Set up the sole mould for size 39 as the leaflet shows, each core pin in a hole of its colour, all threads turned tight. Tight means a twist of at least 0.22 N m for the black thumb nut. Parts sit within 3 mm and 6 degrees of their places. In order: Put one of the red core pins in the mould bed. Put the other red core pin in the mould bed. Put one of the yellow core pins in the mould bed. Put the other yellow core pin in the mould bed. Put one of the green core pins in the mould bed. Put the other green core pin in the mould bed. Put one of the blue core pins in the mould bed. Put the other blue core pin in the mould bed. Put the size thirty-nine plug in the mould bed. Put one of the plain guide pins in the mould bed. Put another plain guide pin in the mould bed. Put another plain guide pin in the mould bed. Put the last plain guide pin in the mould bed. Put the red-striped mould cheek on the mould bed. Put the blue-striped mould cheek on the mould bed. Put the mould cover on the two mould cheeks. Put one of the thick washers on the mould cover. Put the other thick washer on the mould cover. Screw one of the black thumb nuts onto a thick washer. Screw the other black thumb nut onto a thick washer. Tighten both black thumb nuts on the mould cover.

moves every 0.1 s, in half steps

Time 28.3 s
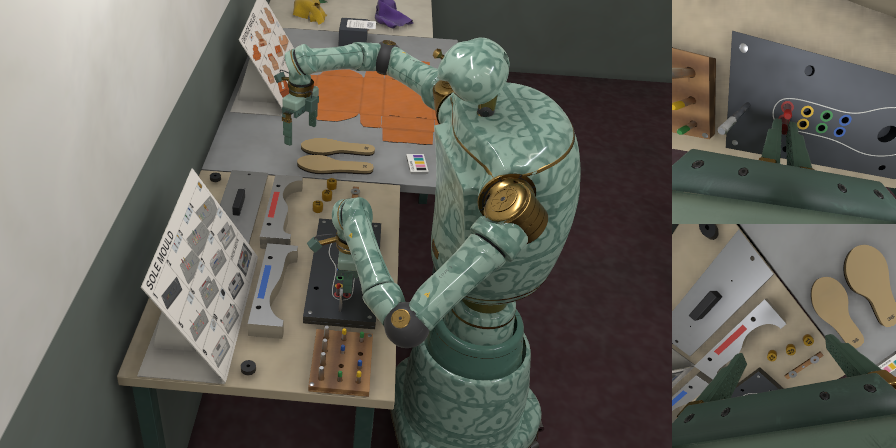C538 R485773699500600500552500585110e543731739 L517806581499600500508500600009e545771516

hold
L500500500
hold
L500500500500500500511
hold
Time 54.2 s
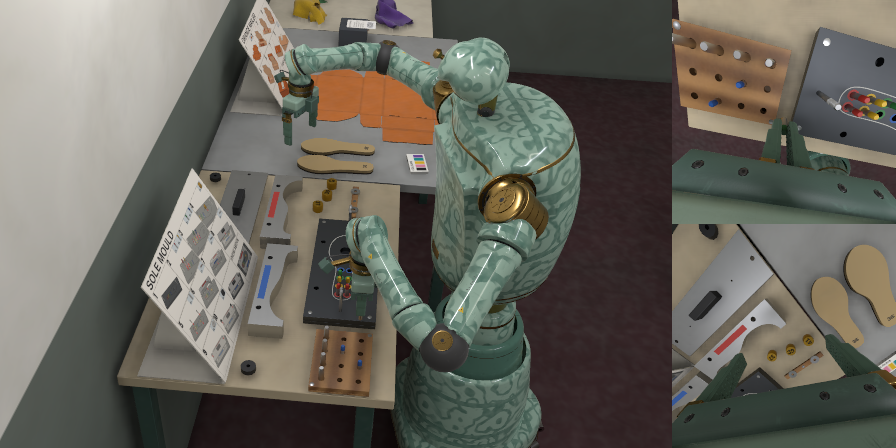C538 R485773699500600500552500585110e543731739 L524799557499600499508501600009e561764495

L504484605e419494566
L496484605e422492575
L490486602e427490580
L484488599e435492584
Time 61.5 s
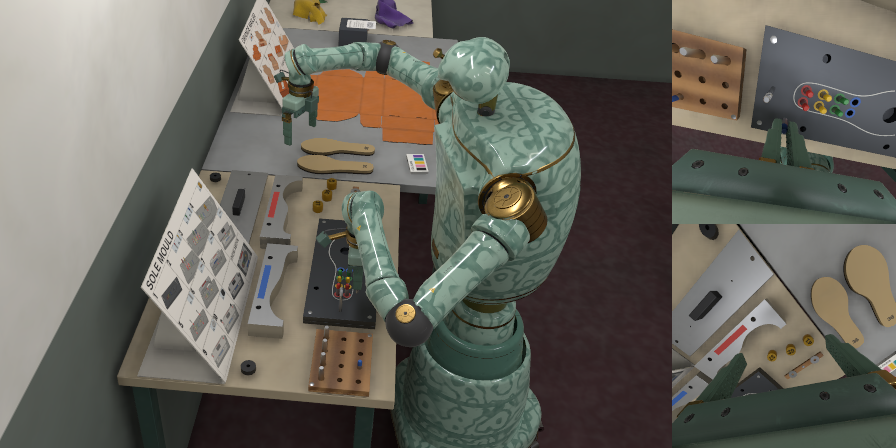C538 R485772699500600500552500585110e543731739 L522796576499600499508501600009e545760507

L487492599e440496584
L479500599e453508591
L473510594e466514590
L471520578e483522578
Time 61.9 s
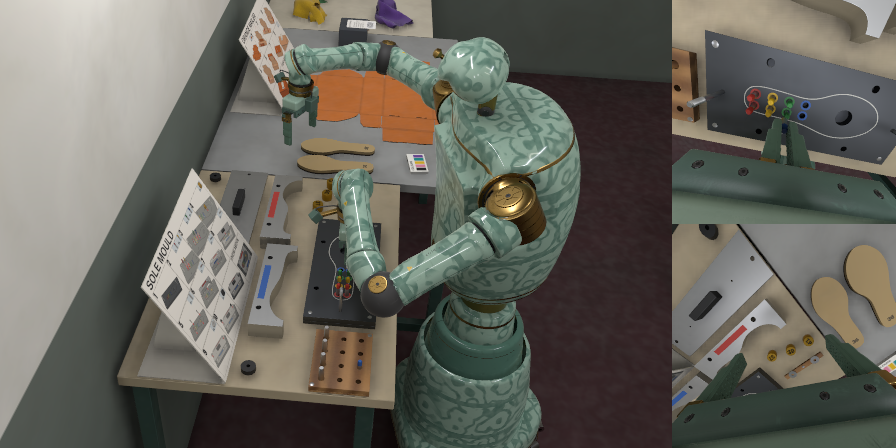C538 R485773699500600500552500585110e543731739 L517797597500600499508501600009e533760526

L474530561
L482534536
L493534516
L499522504
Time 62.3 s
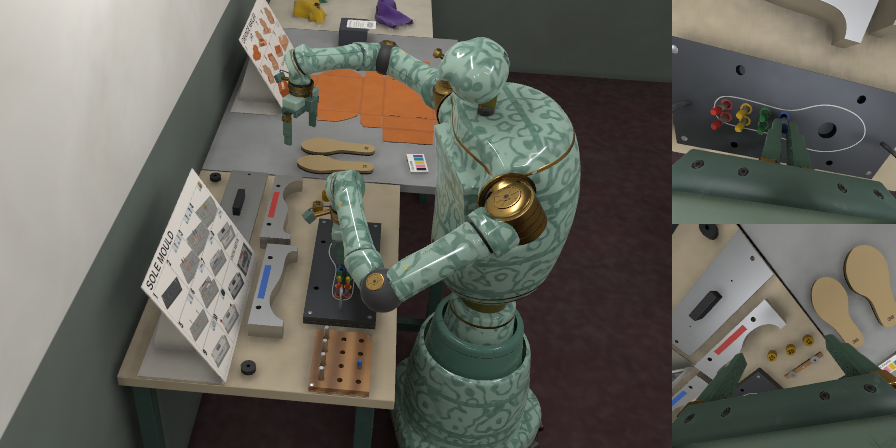C538 R485773699500600500552500585110e543731739 L514804604499600499508501600009e534766536

hold
hold
hold
L500502497
L500506497
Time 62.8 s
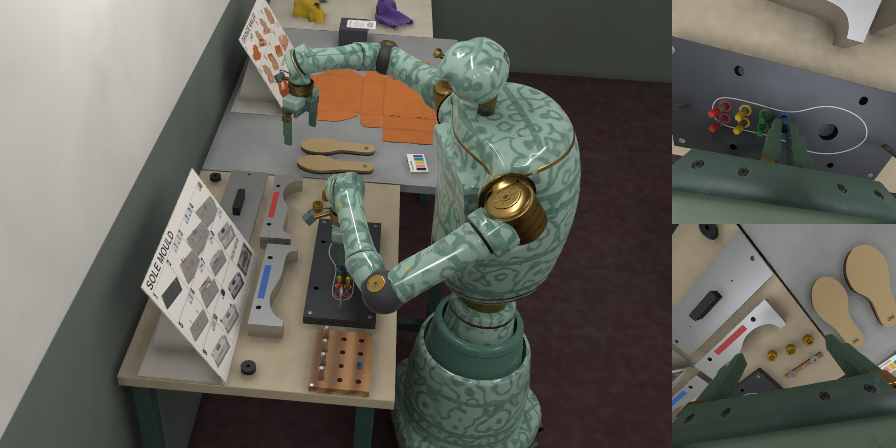C538 R485773699500600500552500585110e543731739 L513805604499600500508500600009e534767536

L499508499
L500510500
L501512501
L503518500e513522504
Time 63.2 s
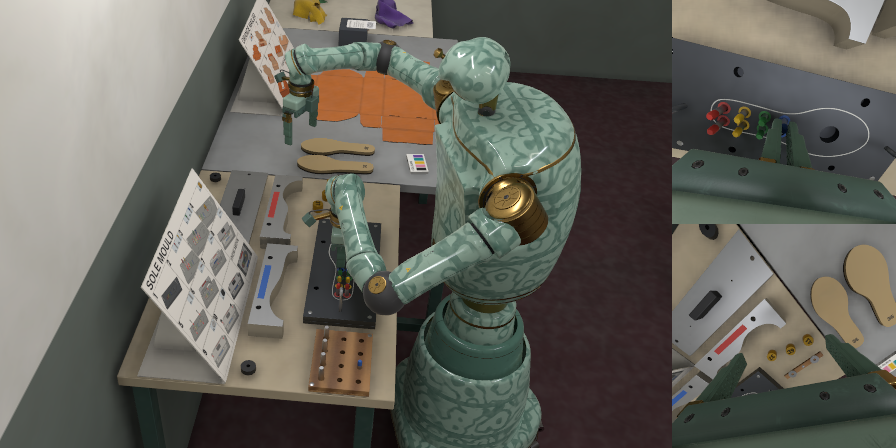C538 R485772699500600500552500585110e543731739 L513806604499600500508500600009e535768536

L503524500
L501528499
L499524499
hold
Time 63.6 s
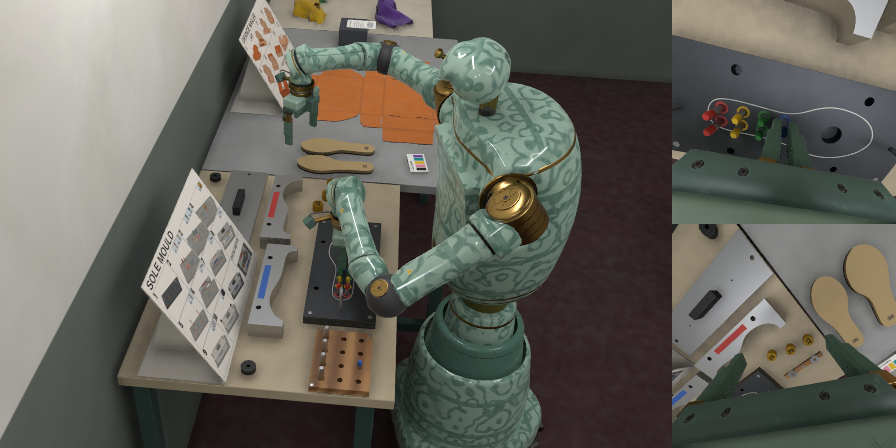C538 R485772699500600500552500585110e543731739 L514807604499600500509500600009e536770536

hold
L497506500
L497494500
L497492500
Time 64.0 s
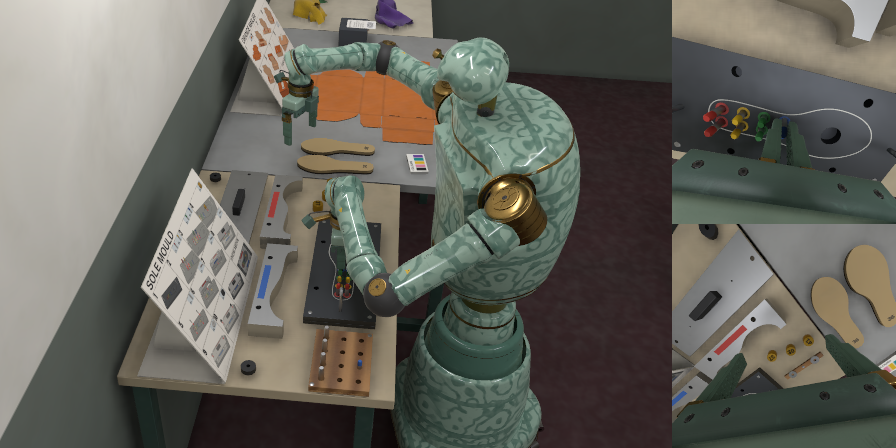C538 R485773699501600500552500585110e543731739 L513807604499600500508500600009e535770536

hold
hold
hold
L500500500
L500502500
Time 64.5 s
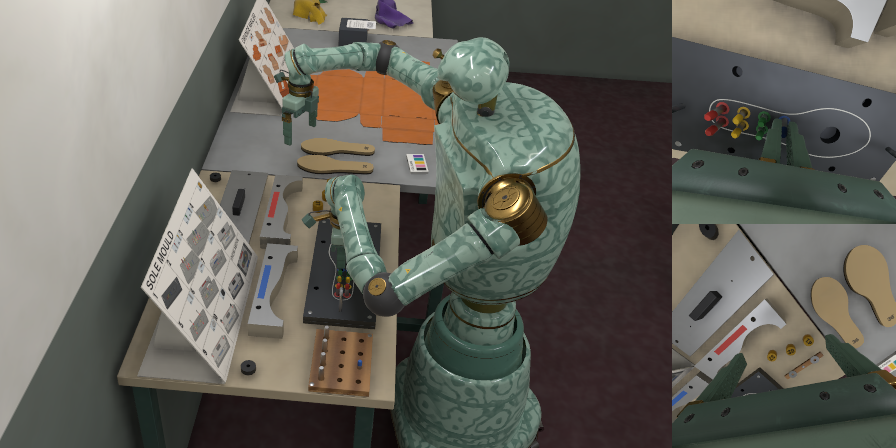C538 R485773699500600500552500585110e543731739 L513807604499600500508500600009e535769536

L500504500
L500504500
L500506500
L500508500
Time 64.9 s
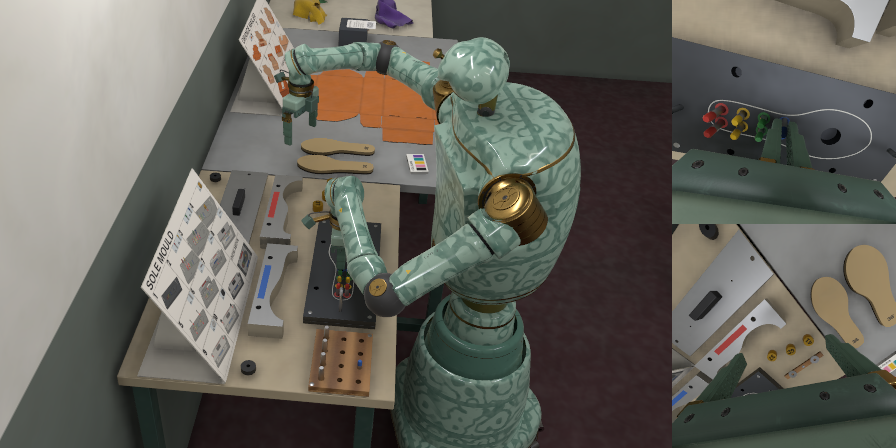C538 R485772699500600500552500585110e543731739 L513807604499600500508500600009e536770536

hold
hold
L501500501
L503494500
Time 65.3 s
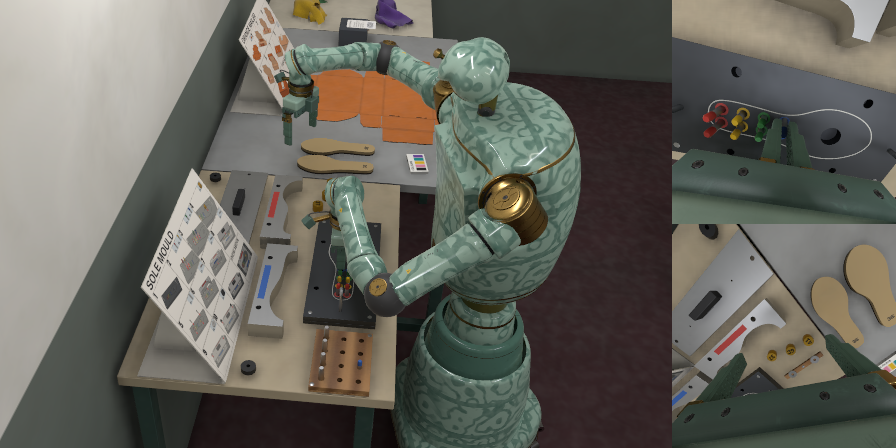C538 R485773699500600500552500585110e543731739 L513807604499600500508500600009e536770536

L503492500
hold
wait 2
L500500500
L499502501
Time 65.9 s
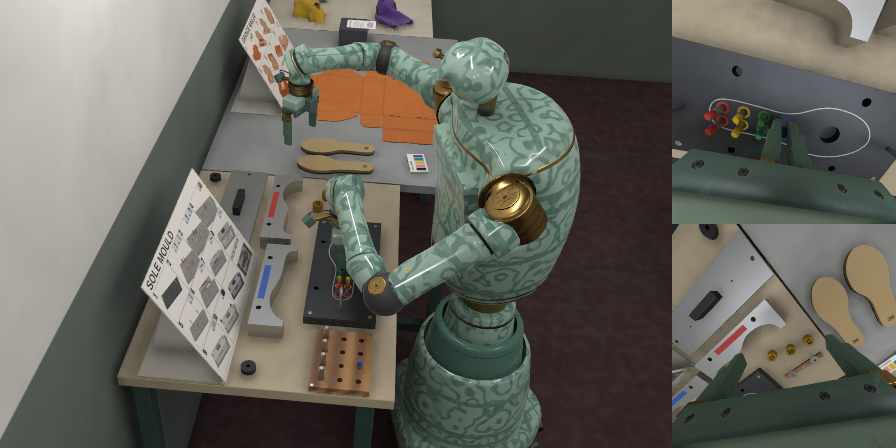C538 R485772699500600500552500585110e543731739 L513806604499600500508500600009e535769536

hold
L500502500
hold
L501504499
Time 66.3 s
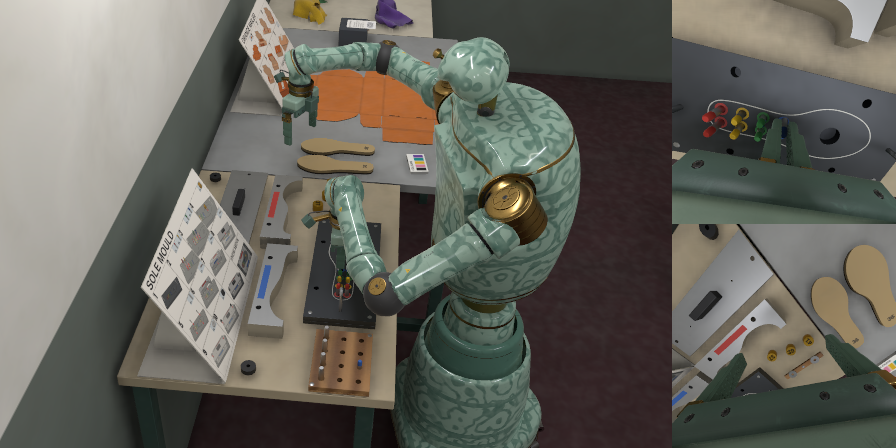C538 R485773699500600500552500585110e543731739 L513807604499600500508500600009e535769536

L501506499
L500506500
hold
hold
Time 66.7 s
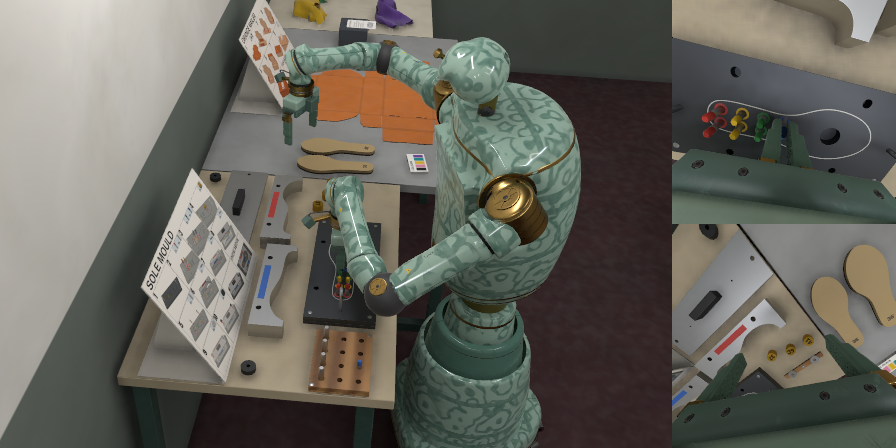C538 R485772699500600500552500585110e543731739 L513807604499600500508500600009e536770536

L501500499
L503494497
L503492500
Le503504503
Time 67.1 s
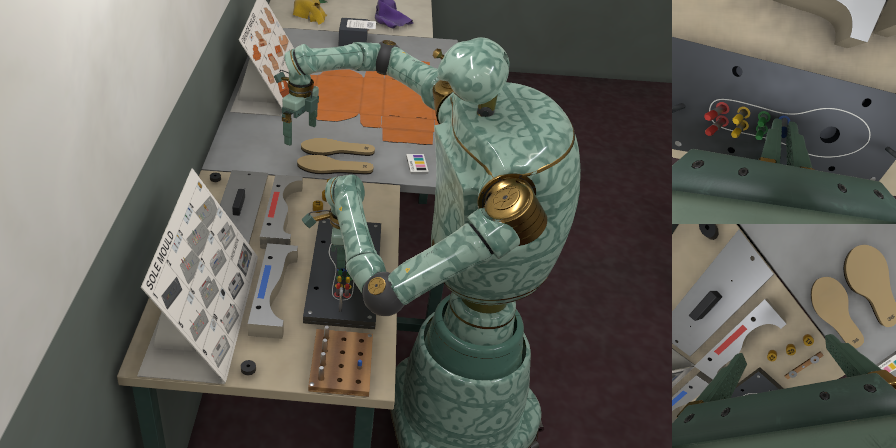C538 R485772699500600500552500585110e543731739 L513806604499600500508500600009e535769536

hold
hold
L501500499
L504502499
hold
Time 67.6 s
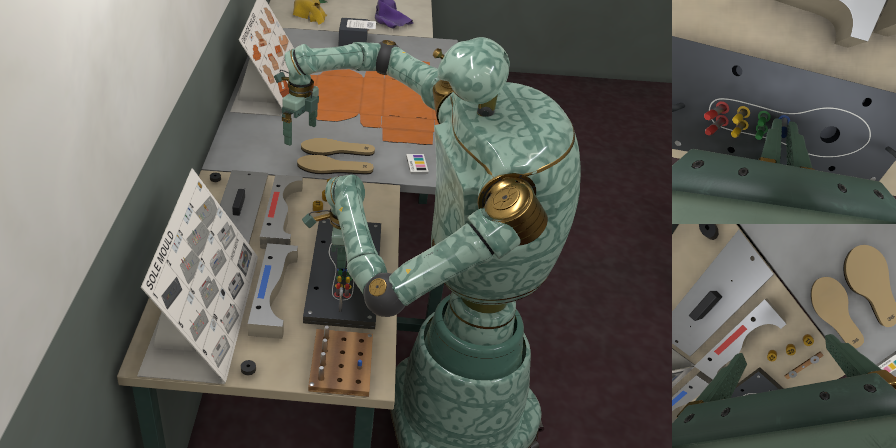C538 R485773699500600500552500585110e543731739 L514807604499600500508500600009e536770536

L500502500
L500502500
L501504499
L501506499
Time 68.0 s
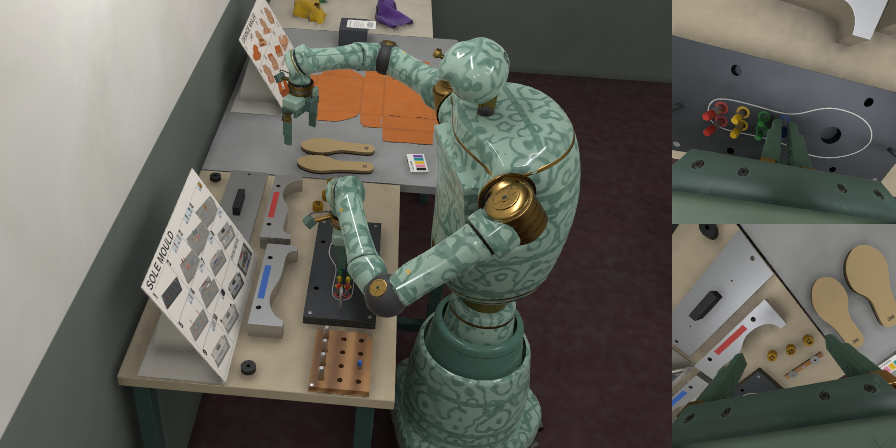C538 R485773699500600500552500585110e543731739 L514807604499600500508500600009e536770536

L501506501
hold
hold
L500500500
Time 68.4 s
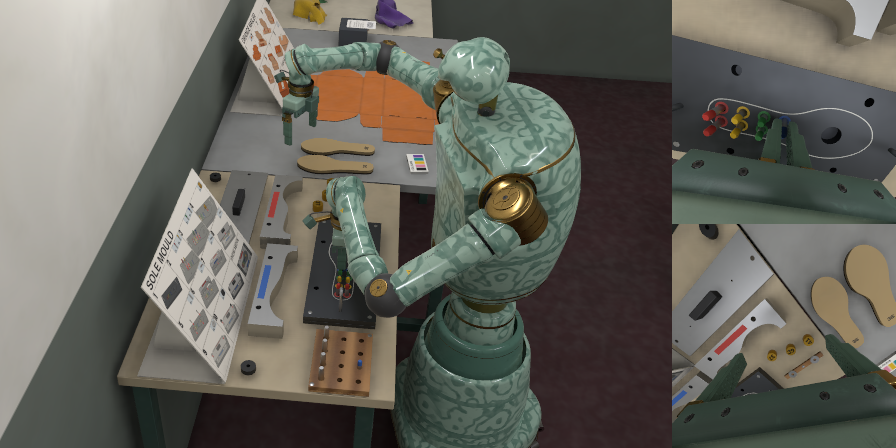C538 R485772699500600500552500585110e543731739 L514807604499600499508501600009e536770536

L499494501
L499492501
hold
hold
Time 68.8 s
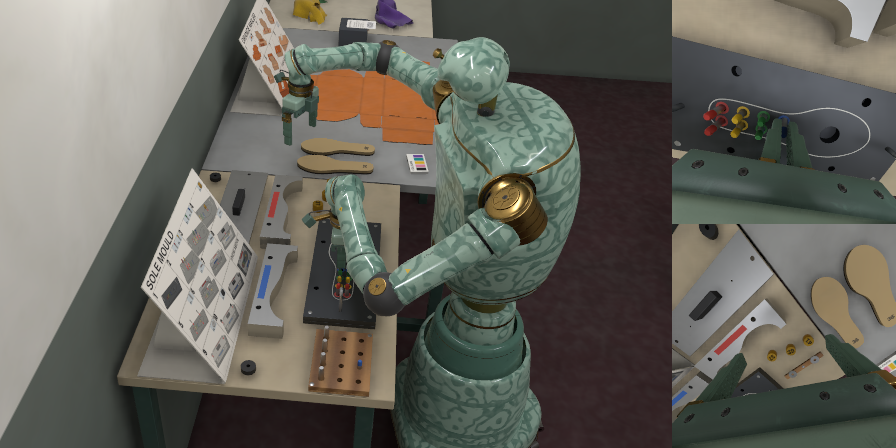C538 R485772699500600500552500585110e543731739 L513807604499600500508500600009e535769536

hold
L500500497
hold
L501502499
hold
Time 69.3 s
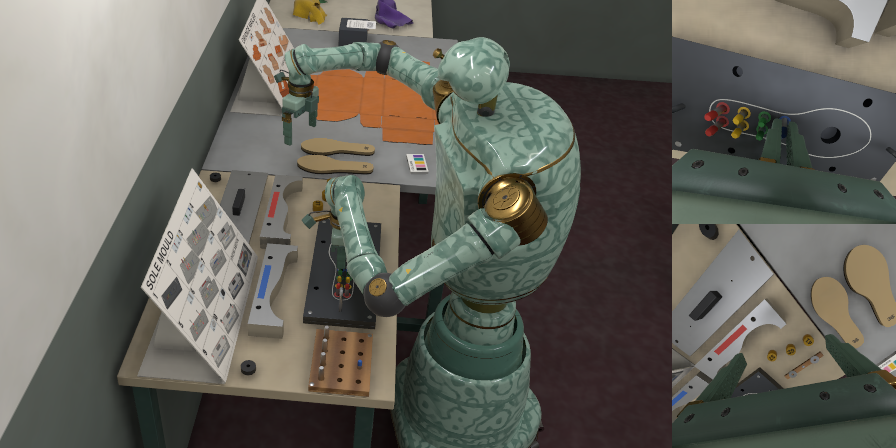C538 R485772699500600500552500585110e543731739 L513807603499600500508500600009e536770536

L501502499
L500504500
L500506500
L501506499
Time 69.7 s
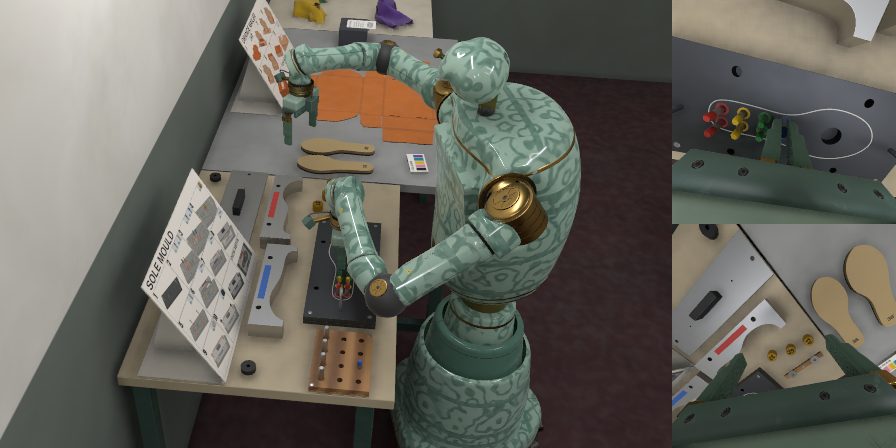C538 R485772699500600500552500585110e543731739 L513807603499600500508500600009e536770536

hold
hold
L501500501
L501494501
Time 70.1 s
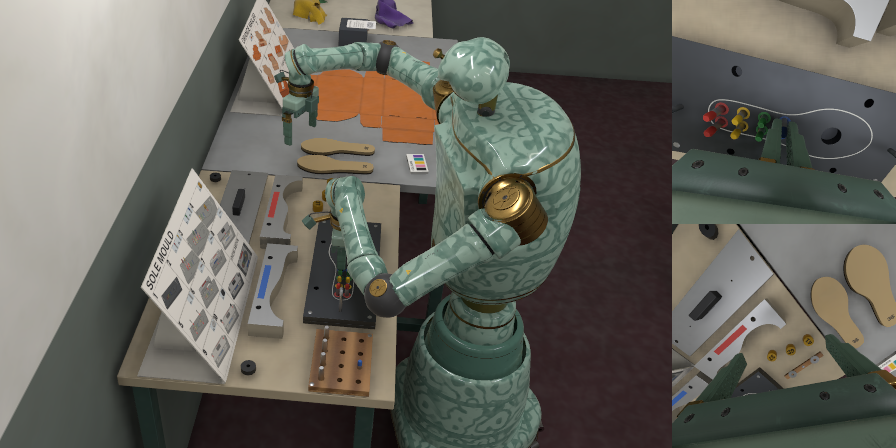C538 R485773699500600500552500585110e543731739 L513807604499600500508500600009e536770536

L501492501
hold
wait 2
L500500500
L501502501
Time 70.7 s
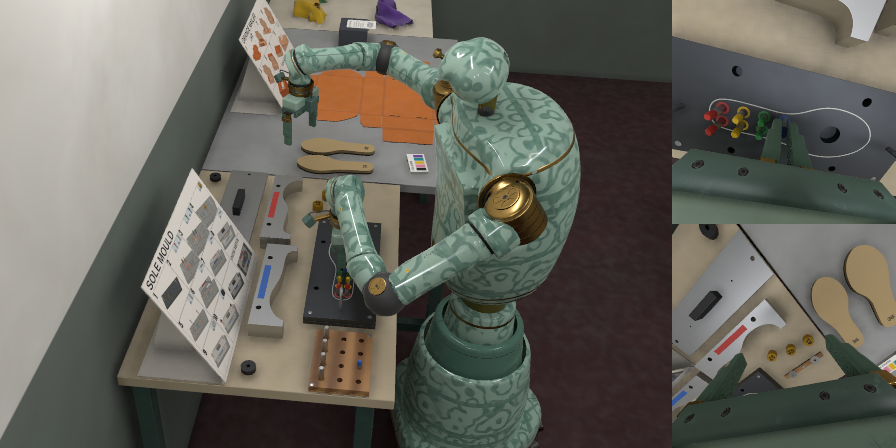C538 R485773699500600500552500585110e543731739 L513807604499600500508500600009e535769536

hold
L501502501
L500502500
L500504500
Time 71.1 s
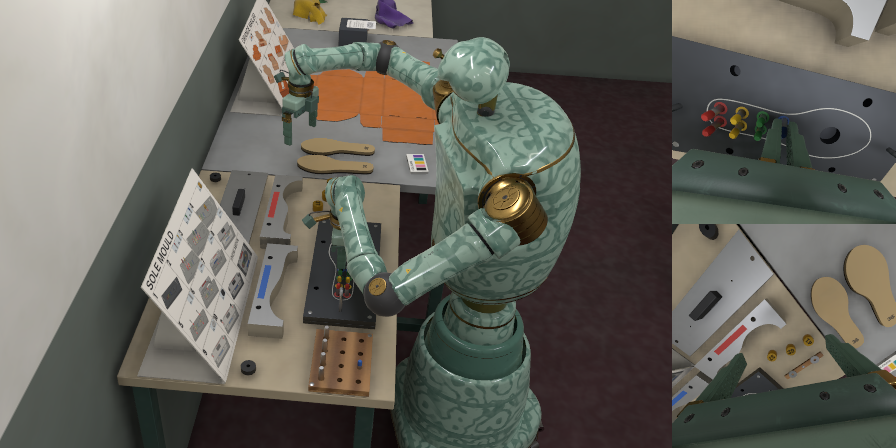C538 R485773699500600500552500585110e543731739 L513807604499600500508500600009e536770537

L500504500
L500506500
hold
hold
L501500499
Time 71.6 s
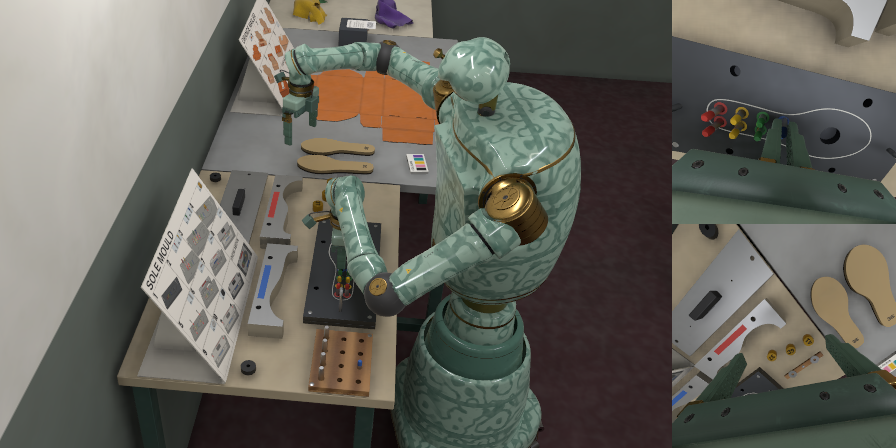C538 R485773699500600500552500585110e543731739 L513807604499600500508500600009e536770537

L500494497
L500492497
hold
hold
hold
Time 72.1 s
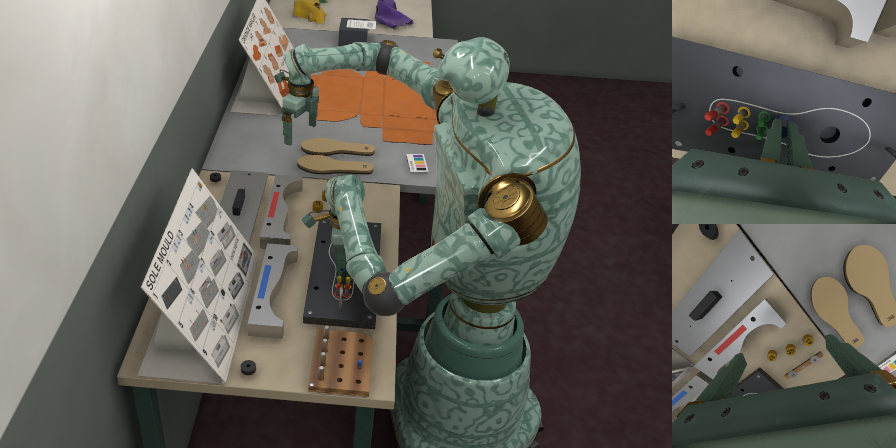C538 R485772699500600500552500585110e543731739 L513807604499600500508500600009e535769536

L499500501
hold
L499500501
L500502500
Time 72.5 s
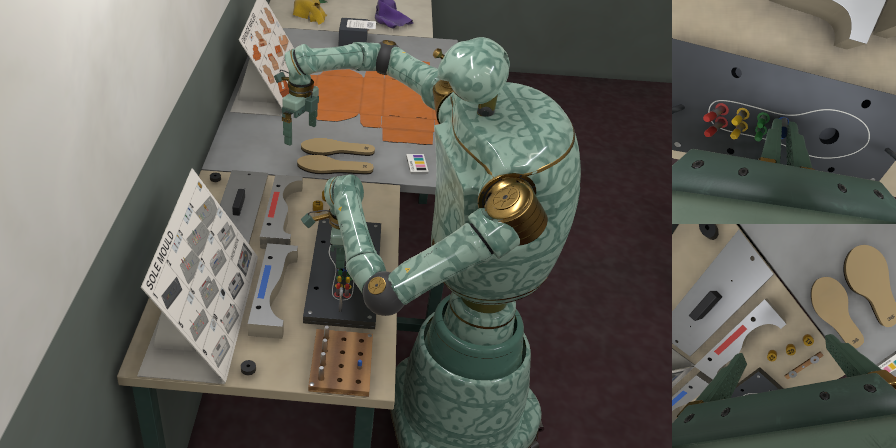C538 R485773699500600500552500585110e543731739 L513807604499600500508500600009e535769536

L500504500e507512501
L501504499
L501504499
L501506499
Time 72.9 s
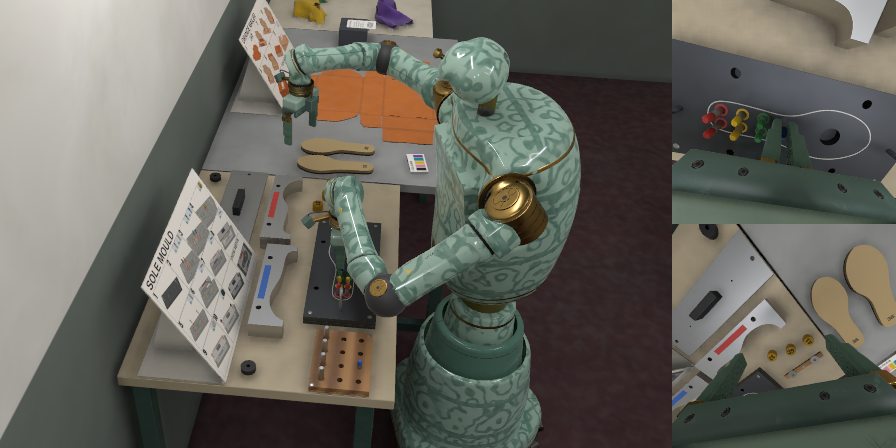C538 R485772699500600500552500585110e543731739 L513807604499600500508500600009e536770537

hold
hold
L503500500
L504494499
L504492499
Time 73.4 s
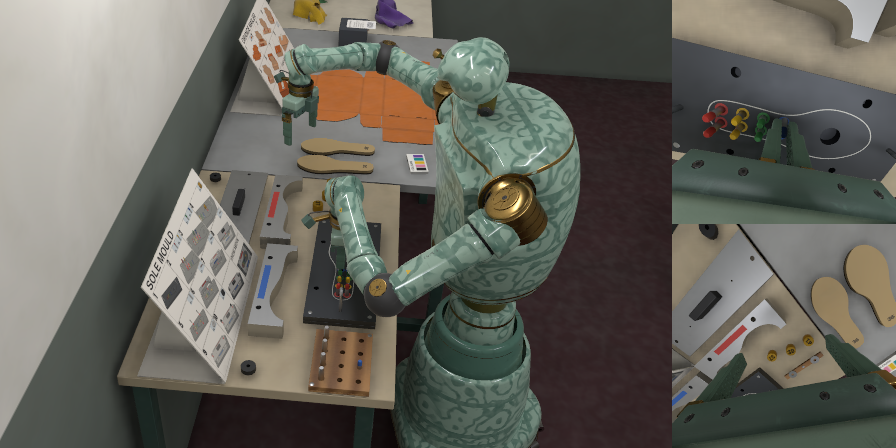C538 R485773699500600500552500585110e543731739 L513807604499600500508500600009e536770537

hold
hold
hold
L503500500
L506500500
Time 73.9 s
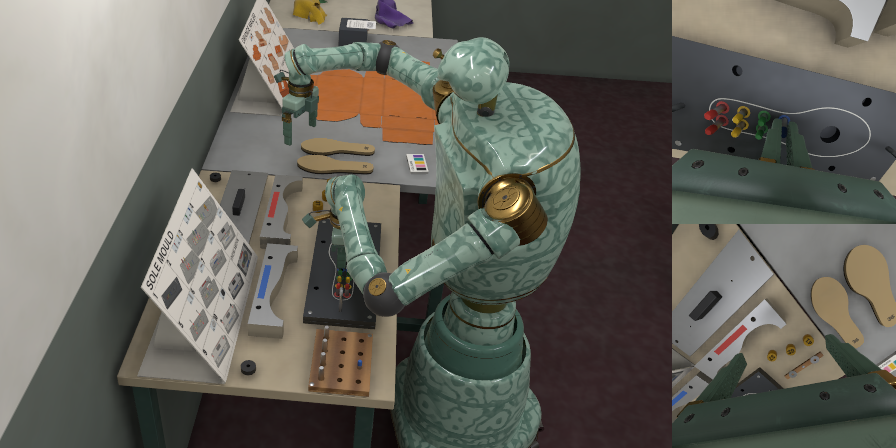C538 R485773699500600500552500585110e543731739 L514807604499600500508500600009e535769536

L506502500
hold
L500502500
L500504500
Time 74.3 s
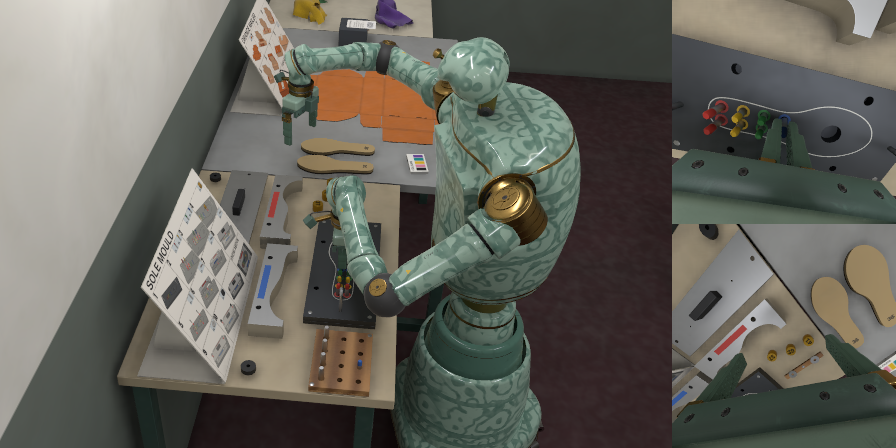C538 R485773699500600500552500585110e543731739 L514807604499600500508500600009e536770536

L500506500
L501506499
hold
hold
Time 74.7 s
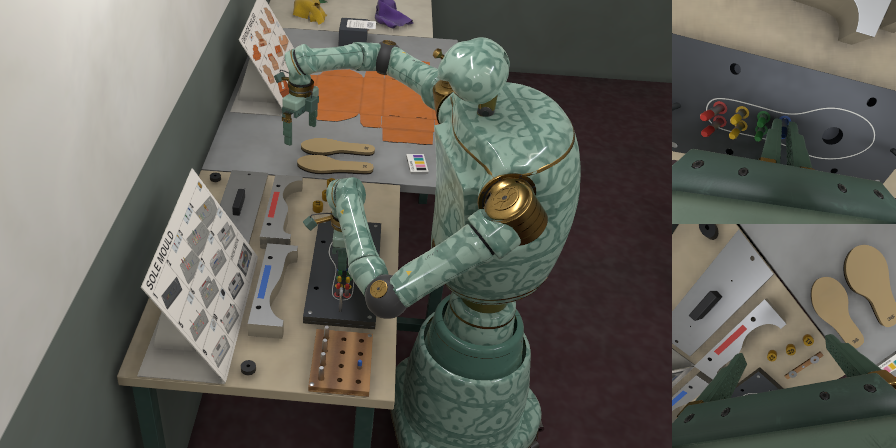C538 R485773699500600500552500585110e543731739 L514808604499600500508500600009e536771536

hold
L501506501
L500512500
L501514499
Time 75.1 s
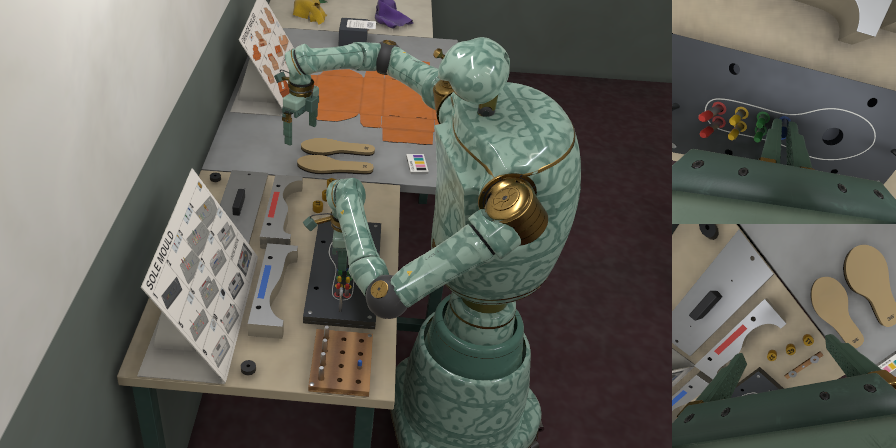C538 R485772699500600500552500585110e543731739 L514809604499600500508500600009e537771536

L501518499
hold
hold
hold
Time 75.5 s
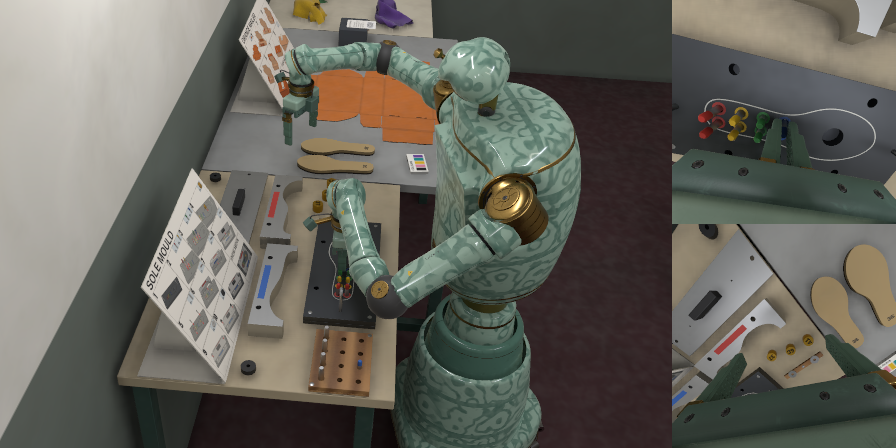C538 R485773699500600500552500585110e543731739 L514809604499600500508500600009e537771536

L501508499
L501502499500500500511
L501500499
hold
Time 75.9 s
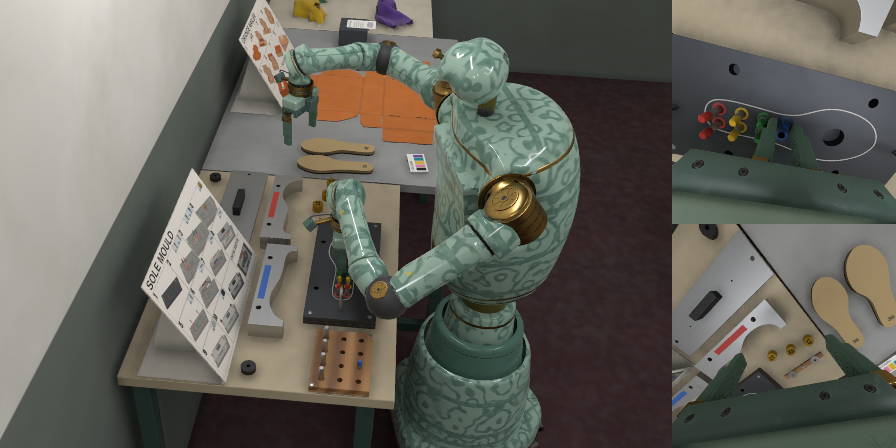C538 R485773699500600500552500585110e543731739 L514809603499600500508500600020e537771536

L501498501
L501494501
L501476499e493488499
L501458493
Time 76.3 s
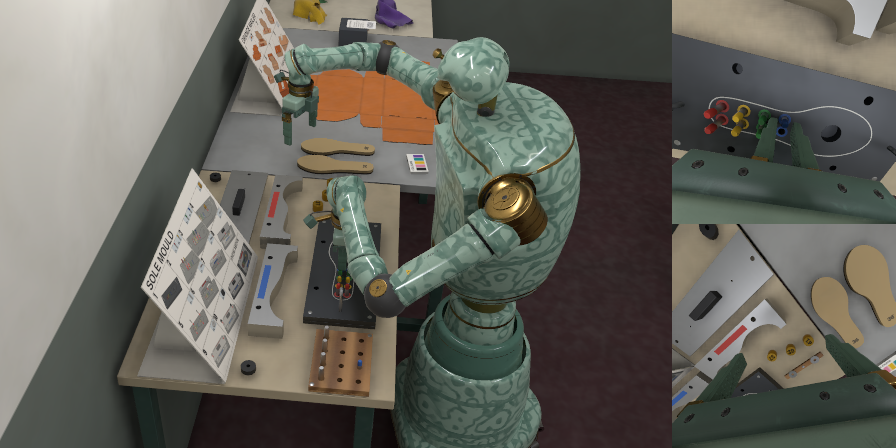C538 R485772699500600500552500585110e543731739 L514806603499600500508500600020e536770536

L503444475
L505438452500500500503
L509444428e499454429
L510454412e516464418
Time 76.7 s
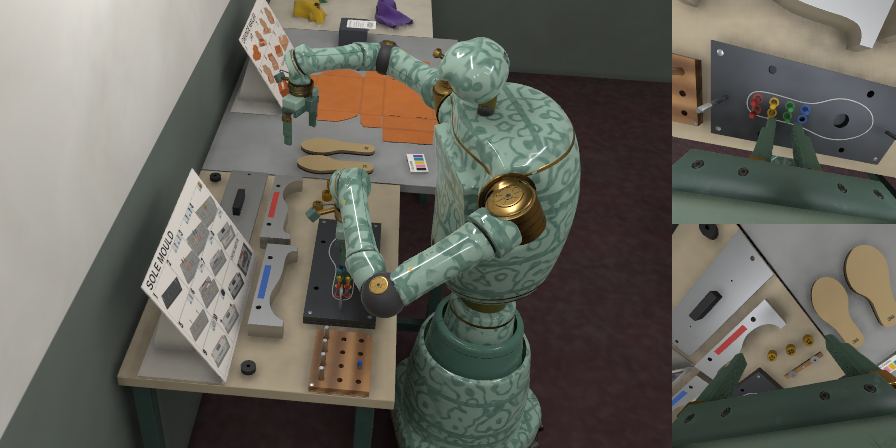C538 R485773699500600500552500585110e543731739 L516793591498600500508500600023e533760525

L512460405e526468413
L512466402e534470413
L510476401e547478415
L511488399e558490420
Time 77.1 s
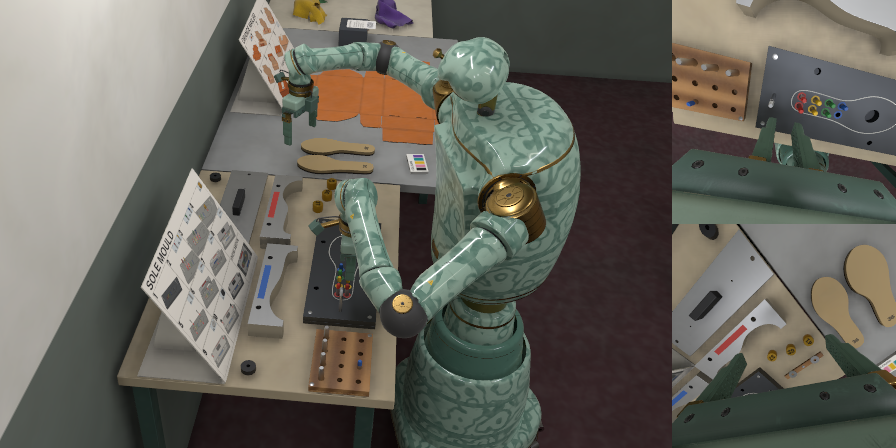C538 R485772699500600500552500585110e543731739 L518787570498600501508500600023e542754506

L514506399e571504424
L513520401e580514433
L510530401e586520441
L512534402e588520449
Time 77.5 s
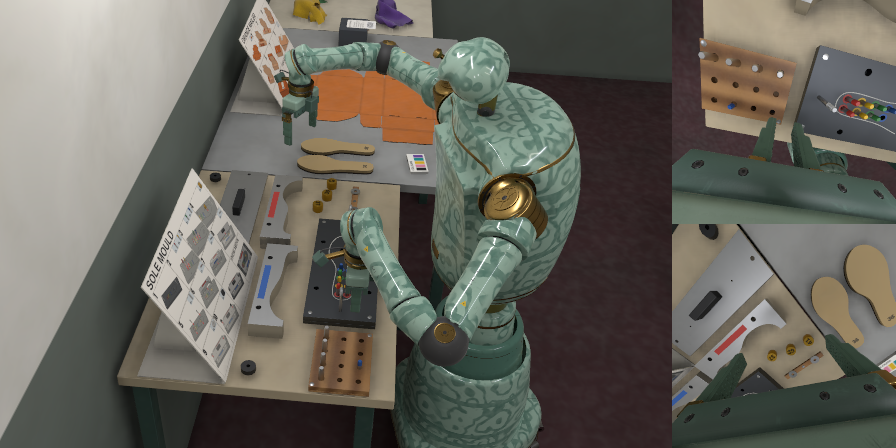C538 R485773699500600500552500585110e543731739 L521792548499600501508499600023e559757492

L510534404e586514458
L510534407e583508464
L509536419e572506475
L508538435
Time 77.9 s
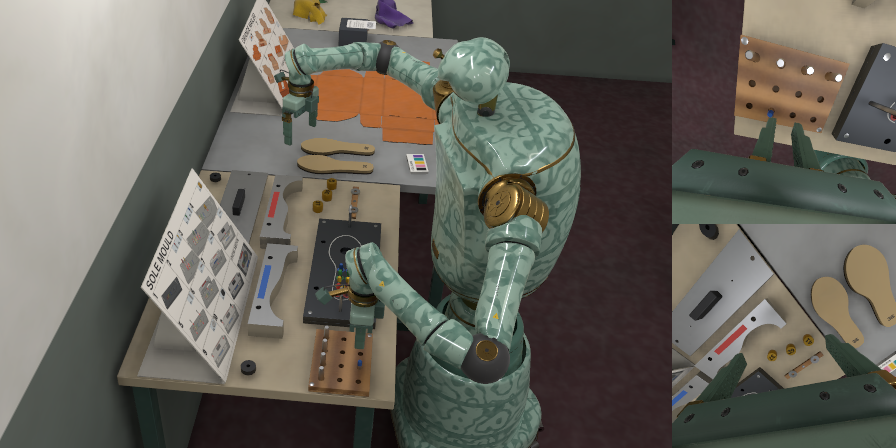C538 R485772699500600500552500585110e543731739 L523800529499600501508499600023e577759484

L507538459
L503534483
L499520496
L500506500
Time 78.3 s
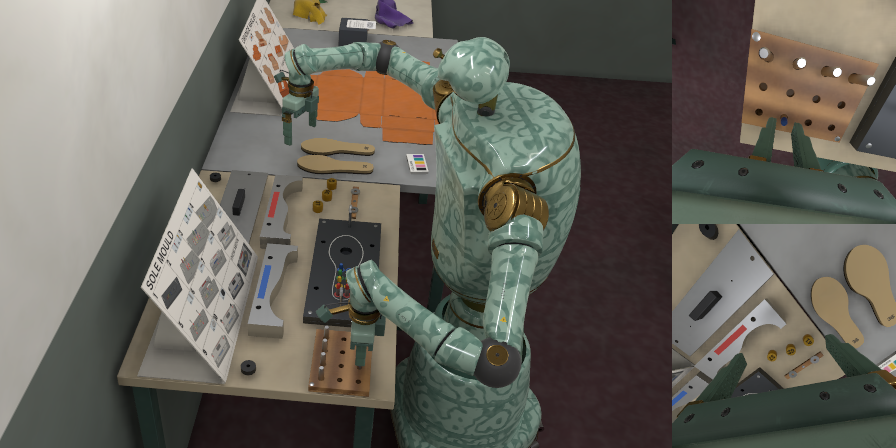C538 R485773699500600500552500585110e543731739 L523806525499600500508500600023e583761484

hold
hold
R507502496500496500500 L501502501
R513508493500488500460 L500508500
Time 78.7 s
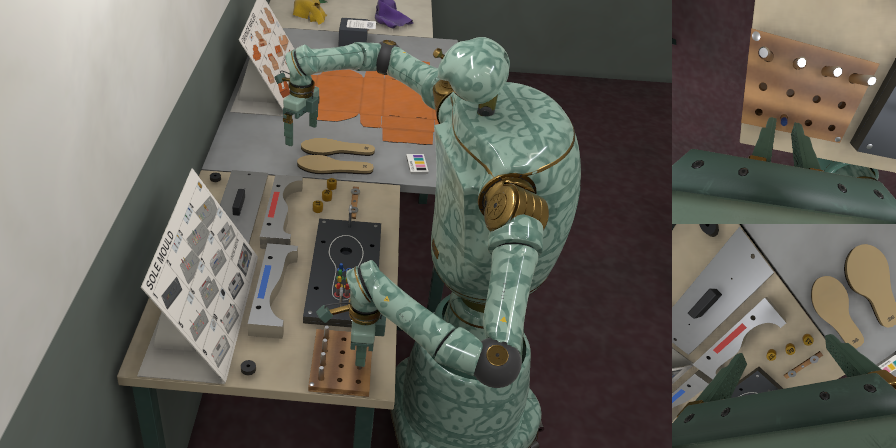C538 R486773698500600500550500586105e544731739 L523806525499600500508500600023e583761484

R522526488500476500460 L500516500
R532548481500462500463 L501522501
R539564477500444500500 L501518501
R542572474500430500500 L500510500
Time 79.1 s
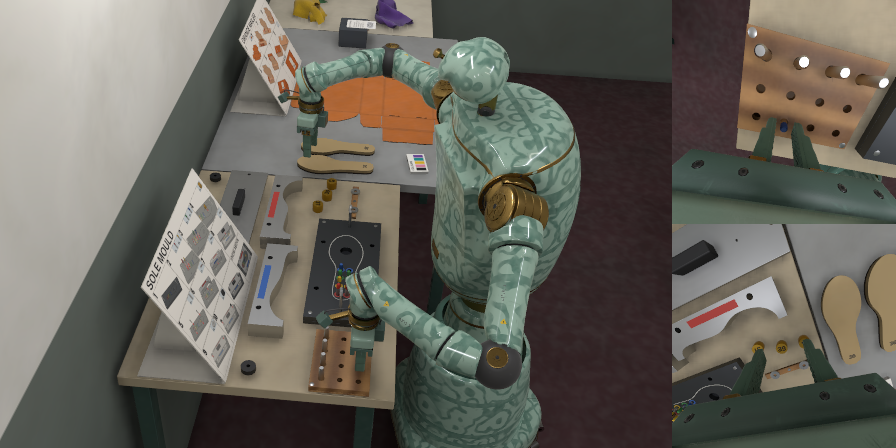C538 R493785694500600500517500599052e547734741 L523810525499600500508500600023e584763485

R544576473499426499500
R545576474497428500500 L501500499500500500477
R544572475499436501500
R539566477500450500500 L501500501
